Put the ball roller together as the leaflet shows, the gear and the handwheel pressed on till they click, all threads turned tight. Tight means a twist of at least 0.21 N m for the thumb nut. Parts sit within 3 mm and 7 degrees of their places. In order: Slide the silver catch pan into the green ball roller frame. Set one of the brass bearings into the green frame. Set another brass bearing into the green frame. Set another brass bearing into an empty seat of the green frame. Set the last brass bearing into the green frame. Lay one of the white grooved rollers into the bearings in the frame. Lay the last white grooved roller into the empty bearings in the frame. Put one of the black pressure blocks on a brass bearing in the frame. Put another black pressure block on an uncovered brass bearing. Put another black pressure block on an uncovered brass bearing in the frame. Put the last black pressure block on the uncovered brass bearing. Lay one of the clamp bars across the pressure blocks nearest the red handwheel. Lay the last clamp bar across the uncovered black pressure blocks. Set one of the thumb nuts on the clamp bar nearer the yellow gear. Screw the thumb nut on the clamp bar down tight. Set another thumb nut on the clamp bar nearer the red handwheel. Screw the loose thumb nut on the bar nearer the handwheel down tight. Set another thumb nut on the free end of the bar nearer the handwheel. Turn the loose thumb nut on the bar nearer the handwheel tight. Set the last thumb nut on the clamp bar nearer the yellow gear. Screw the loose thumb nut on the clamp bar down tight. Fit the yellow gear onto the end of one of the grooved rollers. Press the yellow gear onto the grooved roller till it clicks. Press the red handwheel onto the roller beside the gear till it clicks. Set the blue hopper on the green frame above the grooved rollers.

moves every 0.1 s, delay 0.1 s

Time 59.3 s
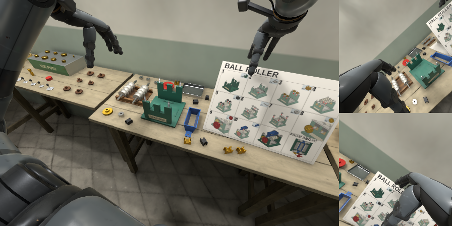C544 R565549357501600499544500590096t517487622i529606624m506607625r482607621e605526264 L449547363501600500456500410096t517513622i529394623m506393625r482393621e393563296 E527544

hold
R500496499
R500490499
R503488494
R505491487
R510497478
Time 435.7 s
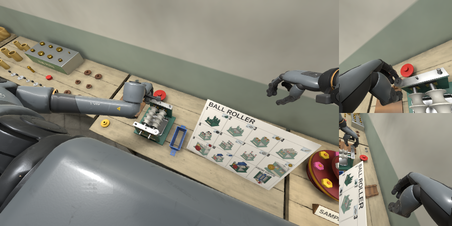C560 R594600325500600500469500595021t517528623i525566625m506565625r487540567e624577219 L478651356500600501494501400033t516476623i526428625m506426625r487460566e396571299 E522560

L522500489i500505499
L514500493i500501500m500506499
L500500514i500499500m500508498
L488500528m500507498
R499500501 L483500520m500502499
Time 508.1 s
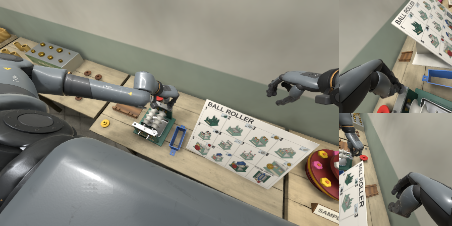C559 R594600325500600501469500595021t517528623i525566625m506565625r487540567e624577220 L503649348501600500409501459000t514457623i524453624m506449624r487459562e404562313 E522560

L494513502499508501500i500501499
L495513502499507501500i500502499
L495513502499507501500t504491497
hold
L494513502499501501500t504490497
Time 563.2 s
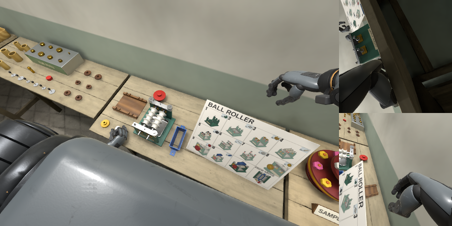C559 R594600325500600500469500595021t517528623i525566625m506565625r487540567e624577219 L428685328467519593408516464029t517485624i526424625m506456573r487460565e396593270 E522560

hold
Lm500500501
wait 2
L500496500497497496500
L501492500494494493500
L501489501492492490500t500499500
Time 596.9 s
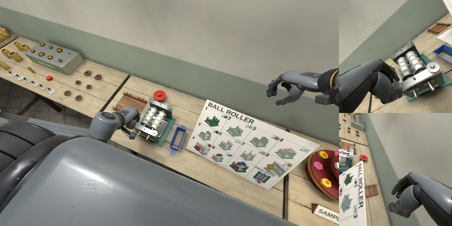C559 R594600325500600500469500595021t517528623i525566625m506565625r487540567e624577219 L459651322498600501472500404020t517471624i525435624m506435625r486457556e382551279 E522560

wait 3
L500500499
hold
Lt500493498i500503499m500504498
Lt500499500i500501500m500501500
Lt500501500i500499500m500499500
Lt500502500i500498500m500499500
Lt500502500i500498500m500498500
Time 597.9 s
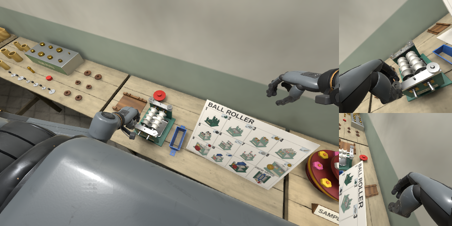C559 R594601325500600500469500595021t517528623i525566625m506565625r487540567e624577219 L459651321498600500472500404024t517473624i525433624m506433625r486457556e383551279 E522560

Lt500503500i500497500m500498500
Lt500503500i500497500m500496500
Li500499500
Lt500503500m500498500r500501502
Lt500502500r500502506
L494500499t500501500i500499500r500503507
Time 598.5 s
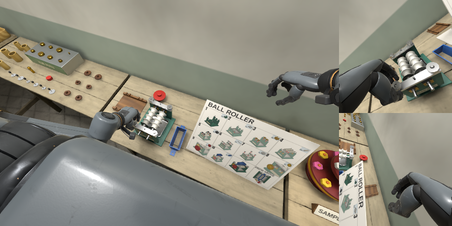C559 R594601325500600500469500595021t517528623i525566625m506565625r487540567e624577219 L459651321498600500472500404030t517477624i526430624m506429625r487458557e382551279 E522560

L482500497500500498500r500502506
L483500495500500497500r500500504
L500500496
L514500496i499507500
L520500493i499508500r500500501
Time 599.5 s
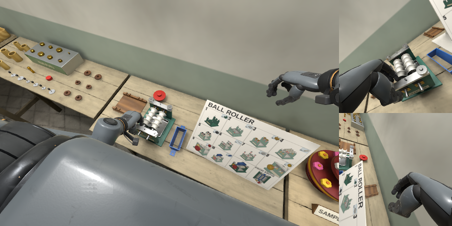C559 R594601325500600500469500595021t517528623i525566625m506565625r487540567e624577219 L464651318500600500472500404032t517477624i525432625m506427625r487459566e382557277 E522560

L486500521m500502500
L483500512i500499500m500499500
L482500514
L484500507t496491498m500498500
L484501487t497487498
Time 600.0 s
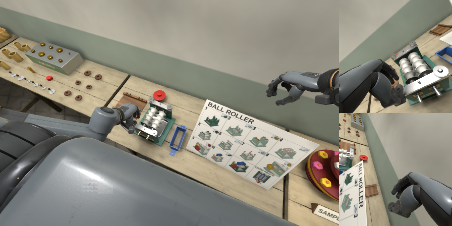C559 R594600325500600500469500595021t517528623i525566625m506565625r487540567e624577219 L456651327500600500472500404036t517482624i526429625m506430624r487459566e383548280 E522560

L491501475t499490499
L506500482t500498500r500500501
L517499492t501502501e498520496
L522500492i500505499e499527496
L520500489i499506499e499524495
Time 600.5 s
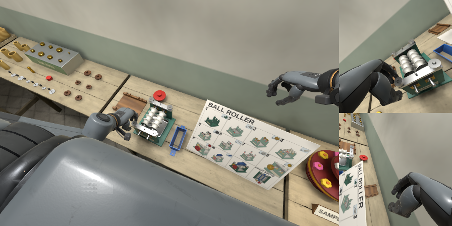C559 R594600325500600500469500595021t517528623i525566625m506565625r487540567e624578219 L458651320500600500472500404032t516475623i526425625m506428624r487460567e382551277 E522560

L518500484
L512500493i500501500m500507499
L503500517i500499500m500509499
L495500530m500508499
L487500521m500502500
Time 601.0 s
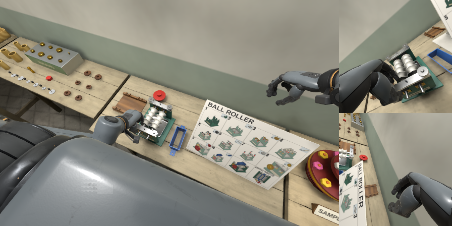C559 R594600325500600500469500595021t517528623i525566625m506565625r487540567e624577219 L464651322500600500472500404030t517477624i526430624m506430625r487459567e382556279 E522560

L483501511m500499500
L482501514m500497500
L483500507t496491498m500498500
L484501487t497487498
L491501475
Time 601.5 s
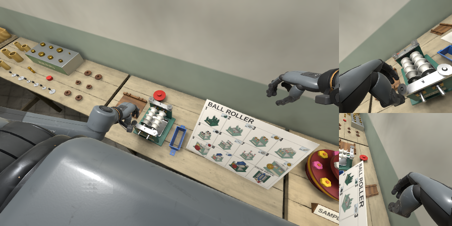C559 R594600325500600500469500595021t517528623i525566625m506565625r487540567e624577219 L455652324500600500472500404031t516477623i526429624m506429624r487459567e383545279 E522560

L506500483t501499500
L517500492t501502501
L523500492i500504500
L520500489i499506499
L517500484e500519495
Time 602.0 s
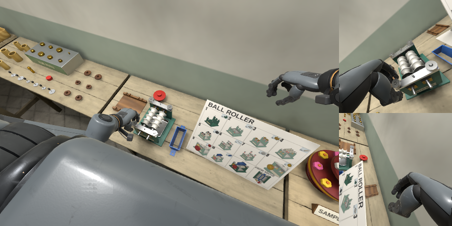C559 R594600325500600500469500595021t517528623i525566625m506565625r487540567e624577219 L461652319500600500472500404034t516477624i526428625m506425625r487459567e382554275 E522560

L512500493i500501500m500506499
L504500517i500499500m500509498
L495500529m500508498
L487500521m500502500
L483500512m500499501
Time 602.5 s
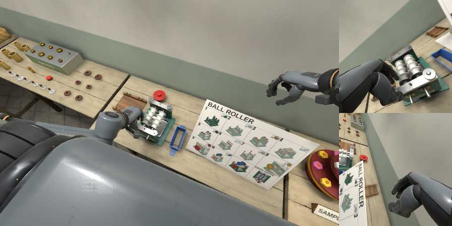C559 R594600325500600500469500595021t517528623i525566625m506565625r487540567e624577219 L462651324501600499472500404034t519481624i526429624m506432624r487459567e382555278 E522560

L482501514t497496499
L483501507t496491498m500498500
L484500487t498487498
L491501475
L506500482t501499500
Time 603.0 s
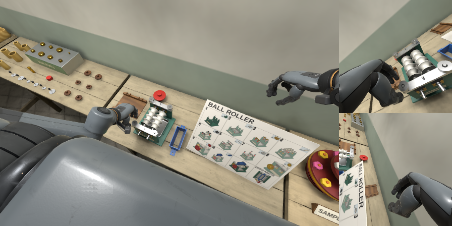C560 R594601325500600500469500595021t517528623i525566625m506565625r487540567e624577218 L454652321500600500472500404030t516475623i526429624m506429625r487459567e383545277 E522560

L517499492t501502501
L523500492i500505500
L520500489e501525496
L517500485m500503499e500518496
L511500493m500507499
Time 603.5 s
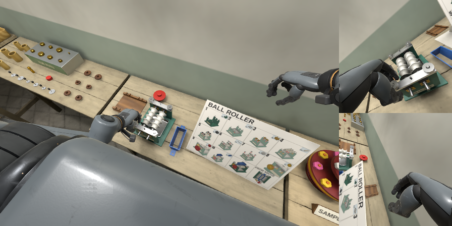C560 R594601325500600500469500595021t517528623i525566625m506565625r487540567e624577218 L463652317500600500472500404034t517477624i526430625m506423626r487459567e382556274 E522560

L504500517i500499500m500509498
L495500529i500499500m500508498
L487500521m500502499
L483500512m500499500
L482501514m500498501
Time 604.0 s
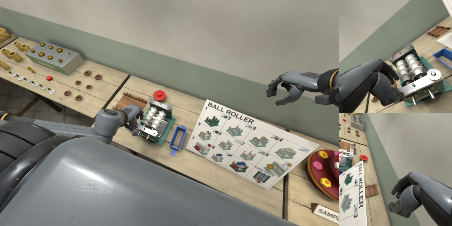C559 R594601325500600500469500595021t517528623i525566625m506565625r487540567e624578219 L460652325501600499472499404038t520484625i526429625m506431624r487459567e382553278 E522560

L484501507t496491499
L484501487t497487498
L491501475t499490498
L506500482t500498500
L517499492t501502501
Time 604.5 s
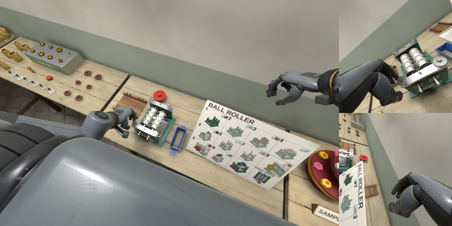C560 R594601325500600500469500595021t517528623i525566625m506565625r487540567e624577218 L455652320500600500472500404030t516474623i526425625m506430625r487459567e382547276 E522560

L523499492t501503501i500505499
L521500489i499506499e499522497
L517500484e501519496
L511500493i500501500m500507498
L503501517i500499500m500509498
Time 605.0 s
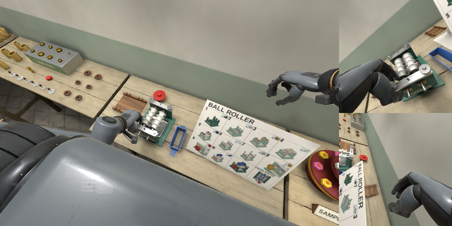C560 R594600325500600500469500595021t517528623i525566625m506565625r487540567e624577218 L464652316500600500472500404033t517477624i526430624m506424626r487459567e382558273 E522560

L495500530m500507498
L487500521m500502500
L483501511m500499500
L482501514m500498500
L483500510t496492498m500498500
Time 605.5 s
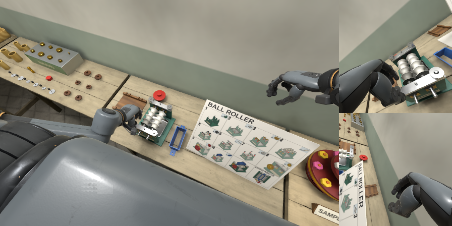C559 R594600325500600500469500595021t517528623i525566625m506565625r487540567e624577219 L459652326500600499472499404039t520486625i526429624m506431624r487459567e382552278 E522560

L483500496t497487498
L487501487t499490498
L495501490t500498500
Lt501502500
L500499498t501503501
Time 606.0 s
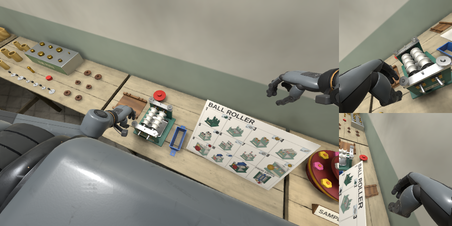C559 R594600325500600500469500595021t517528623i525566625m506565625r487540567e624577219 L453652323500600500472500404030t516475623i526429624m506430624r487459567e382545277 E522560

hold
hold
L500500494
L501499487
L508499490
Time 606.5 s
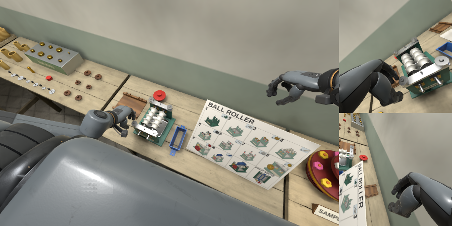C560 R594600325500600500469500595021t517528623i525566625m506565625r487540567e624577218 L453652321500600500472500404032t516477623i526429624m506429624r487459567e382544276 E522560

L516500495i500502500
L522500494i500505500e499525496
L522500491i499507499
L519500486i499506499m500501500
L515500485i500501500m500505499
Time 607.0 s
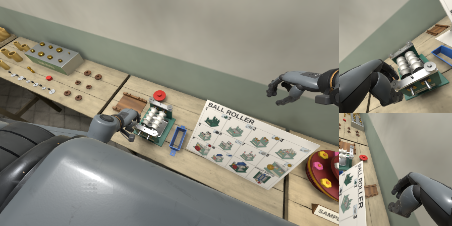C560 R594601325500600500469500595021t517528623i525566625m506565625r487540567e624577218 L462652318500600500472500404034t516477624i526430624m506424625r487459567e382557273 E522560

L506500507m500508499
L498500529m500509498
L489500527i500499500
L484500514m500500499
L482500512m500498501
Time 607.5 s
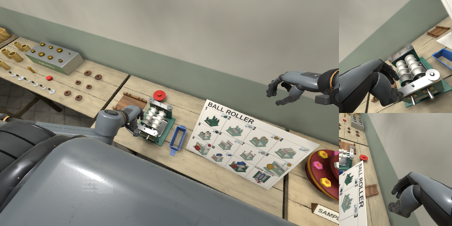C559 R594601325500600500469500595021t517528623i525566625m506565625r487540567e624577219 L462652324501600499472499404034t520481624i526430625m506432624r487459567e382555276 E522560

L483500513t496493499
L484501496t497489499e500479502
L487501476t499488499
L500501478t500496500
L513500490t501501500
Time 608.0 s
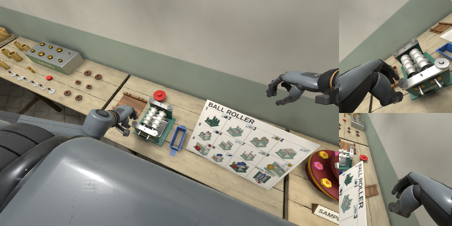C560 R594601325500600500469500595021t517528623i525566625m506565625r487540567e624577218 L454652320500600500472500404030t516475623i526426625m506430625r487459567e382546276 E522560

L521499493
L522500491i499506499
L519500486i499506499
L514500486i500501500m500505498
L506500506m500508497
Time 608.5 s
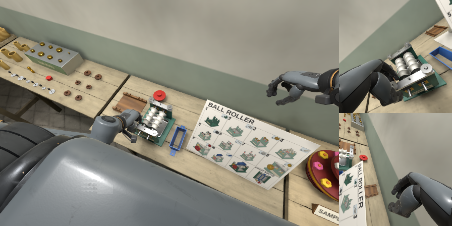C560 R594601325500600500469500595021t517528623i525566625m506565625r487540567e624577218 L464652316500600500472500404033t517477623i526431624m506423626r487459567e381558272 E522560

L498500528m500509497
L490500527
L484500514m500500501
L482501512m500498501
L483501513t495493499
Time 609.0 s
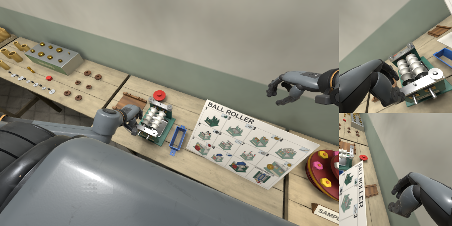C559 R594601325500600500469500595021t517528623i525566625m506565625r487540567e624577219 L460652325501600499472499404037t520484624i526430625m506431624r487459567e381553276 E522560

L484501496t496489499e500479502
L487501477t498488499
L500500478t500496500
L513499489t501501500
L521500492
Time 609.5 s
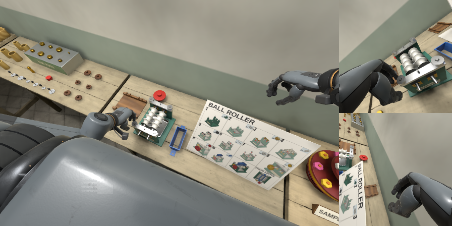C560 R594600325500600500469500595021t517528623i525566625m506565625r487540567e624577219 L456652320500600500472500404031t516475623i526425625m506430624r487459567e382549274 E522560

L522500491i499506499
L519500486i499506499m500501500
L514500486i500501500m500505499
L506500507m500508498
L498501528m500509498
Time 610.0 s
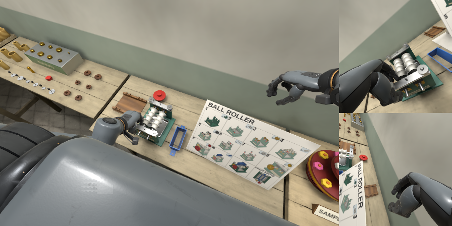C559 R594600325500600500469500595021t517528623i525566625m506565625r487540567e624577219 L464652318500600500472500404032t517477623i526430625m506428625r487459567e381559273 E522560

L490500527i500499500
L484500514m500500501
L482500512m500498501e500478507
L483500513t495494499e501482507
L483500496t495489499
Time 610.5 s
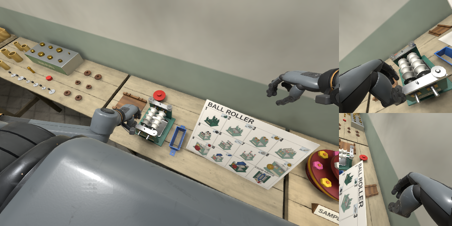C559 R594600325500600500469500595021t517528623i525566625m506565625r487540567e623577220 L458652327500600499472500404041t519487624i526429625m506430625r487459567e382552277 E522560

L486501476t498487499
L500501477t500495500
L514500490t501500500
L522500493t501503500
L522500491i499506499
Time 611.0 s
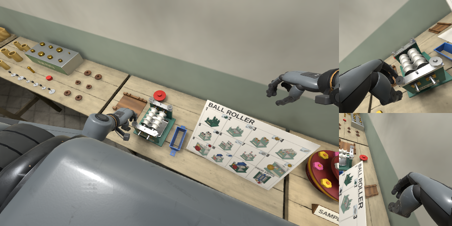C559 R594601325500600500469500595021t517528623i525566625m506565625r487540567e624577219 L459652320500600500472500404032t516476623i526426625m506428625r487459567e381553273 E522560

L519499487i499506499
L514500486i500502500m500505498
L506500506i500499500m500508498
L498500528m500509497e504500514
L490500527i500499500e502488514
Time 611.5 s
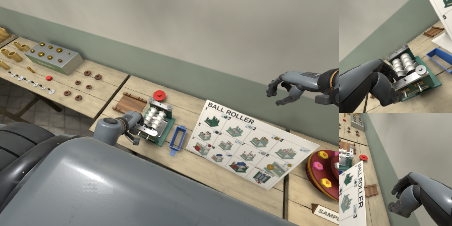C559 R594600325500600500469500595021t517528623i525566625m506565625r487540567e624577219 L464652322500600500472500404031t516477623i526430624m506430624r487459567e382560275 E522560

L484501514m500500501
L482501512m500498501
L483500514t495493499
L483500502t496488499
L485501488t498487499m500499500
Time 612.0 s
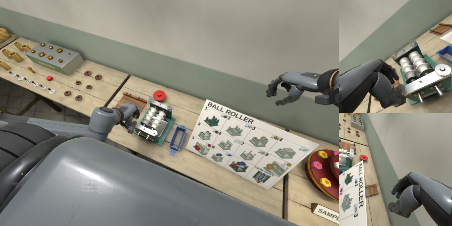C559 R594601325500600500469500595021t517528623i525566625m506565625r487540567e624578219 L455652327500600500472500404033t516479624i526429624m506430624r487459567e382550276 E522560

L491501488t500495499
L498499494t501501500
hold
hold
L511500496500493500500
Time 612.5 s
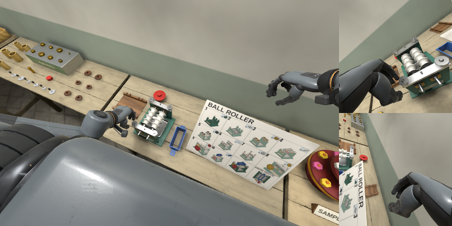C559 R594601325500600500469500595021t517528623i525566625m506565625r487540567e624578219 L453652323500600500472500404031t517476623i526429624m506429624r487459567e381547275 E522560

L522500491500485500500
L518499492500483500500
L507499496500484500500
L501500499500490500500
hold
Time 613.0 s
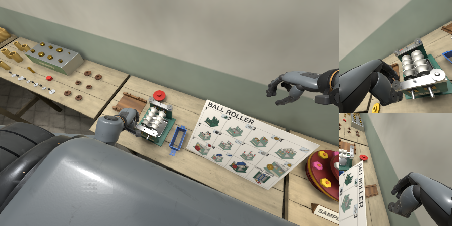C559 R594601325500600500469500595021t517528623i525566625m506565625r487540567e624578219 L460652321500600500497500400031t517476623i526429624m506429625r487459567e382565269 E522560

hold
Lt500499500i500502500m500503500
Lt501495499m500502499r500500499
Lt501487497i500506499m500506498r500500497
Lt502480495i499509498m500509497
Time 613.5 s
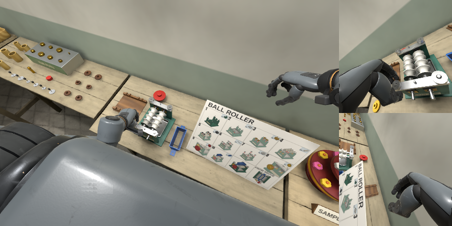C559 R594601325500600500469500595021t517528623i525566625m506565625r487540567e624577219 L459652321500600500498500400027t517474623i526430625m506430624r487459566e382565269 E522560

Lt502481494i499511497m500510496r500500497
Lt504470487i499517494m500516493r500500497
Lt505465483i498520493m500519492r500500497
Lt505464482i498522493m500521491r500500497
Lr500500497
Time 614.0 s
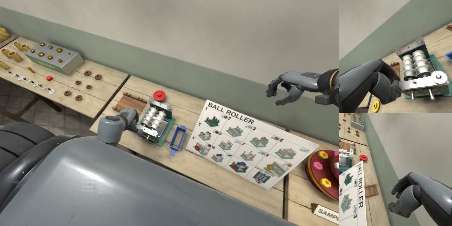C559 R594601325500600500469500595021t517528623i525566625m506565625r487540567e624577219 L460652321500600500498500400018t518467622i525433624m506432624r487459561e382565269 E522560

hold
Lm500521491r500499497
Lt503472488i499516495m500516494r500499499
Lt501490497i500505499m500506498r500500501
Lt500501500i500499500m500499500
Lt500501500i500499500m500499500
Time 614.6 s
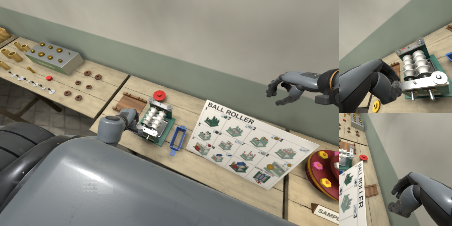C559 R594601325500600500469500595021t517528623i525566625m506565625r487540567e624578219 L459652321500600500498500400022t518469622i525431625m506431624r487459559e382565269 E522560

Lt500501500i500499500m500498500
Lt500501500i500499500
hold
L500500503
L501500505i500501499m500501499
L501500504t500499499i500502499
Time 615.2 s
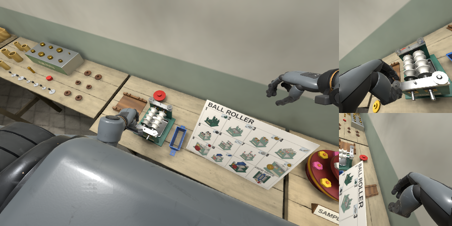C559 R594601325500600500469500595021t517528623i525566625m506565625r487540567e624578219 L460652322500600500498500400026t517472623i526430625m506429624r487459559e382565269 E522560

Lt500497499i500502500m500503500
L501500502t500496499m500503500
Lt499503501i500500501m500500501r500501507
Li500504500m500503501
L500500501i500505500m500503501
